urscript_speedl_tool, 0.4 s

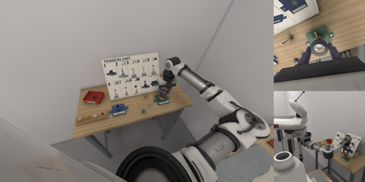R 193 472 455, 0 100 0, 99 0 12, 57. Base. Head 21 45. Camera 553, 0 71 70, 100 0 0

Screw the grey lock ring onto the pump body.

speedl(in_tool([0.001, -0.002, 0.005, 0.00, 0.00, 0.00]), a=5)
rq_move(146)
set_base([0.000, 0.000, 0.000])
set_head([0.00, 0.00])
